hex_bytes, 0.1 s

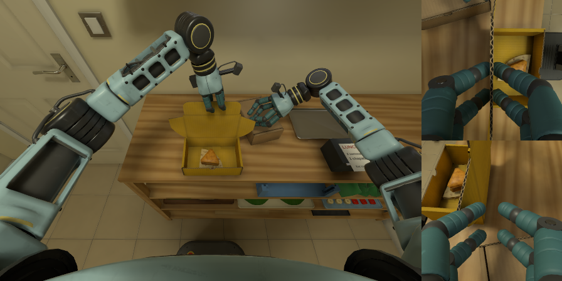R 160 451 421, -78 62 -7, -9 0 100, 13, tips 19 -14 131, 19 15 131, -19 14 131, -19 -14 131. L 22 367 393, 26 97 1, 1 1 -100, 0, tips 18 6 131, 19 -7 130, -19 -7 131, -19 6 131. Base. Head 0 54. Camera 1461, 0 82 58, 100 0 0

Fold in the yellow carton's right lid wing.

83378683A7B97FB836BEA8007E880080080080080080D8008007F3800800800800800800800FFF800800800800800800800800800800800800800800800800800
